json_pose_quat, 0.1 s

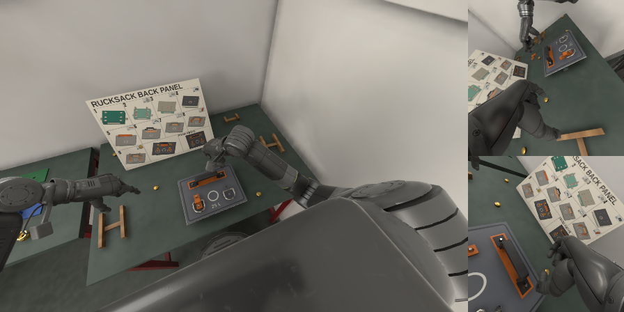R 404 -88 934, 2 1 -100, 88 47 2, 18, tips 17 23 106, 17 70 107, 7 43 74, -10 40 66, -21 39 60. L 362 243 958, 0 0 -100, -27 96 0, 55, tips 15 1 125, 15 -94 126, 6 -44 74, -10 -40 66, -21 -39 59. Base. Head -23 55. Camera 57 -27 1465, 53 -22 -82, -39 -92 0
{"right": {"position": [0.404, -0.088, 0.934], "rotation": [0.008, 0.515, 0.857, 0.009], "gripper": 0.018, "thumb": [0.017, 0.023, 0.106], "index": [0.017, 0.070, 0.107], "middle": [0.007, 0.043, 0.074], "ring": [-0.010, 0.040, 0.066], "little": [-0.021, 0.039, 0.060]}, "left": {"position": [0.362, 0.243, 0.958], "rotation": [0.002, -0.134, 0.991, 0.000], "gripper": 0.055, "thumb": [0.015, 0.001, 0.125], "index": [0.015, -0.094, 0.126], "middle": [0.006, -0.044, 0.074], "ring": [-0.010, -0.040, 0.066], "little": [-0.021, -0.039, 0.059]}, "base": [0.000, 0.000, 0.000], "head": [-0.399, 0.959]}

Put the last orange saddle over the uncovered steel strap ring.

{"right": {"position": [0.432, -0.116, 0.925], "rotation": [0.007, 0.621, 0.784, 0.008], "gripper": 0.019, "index": [0.018, 0.070, 0.107], "little": [-0.021, 0.039, 0.059]}, "left": {"rotation": [0.002, -0.134, 0.991, 0.001], "thumb": [0.016, 0.001, 0.124], "ring": [-0.010, -0.040, 0.065]}}
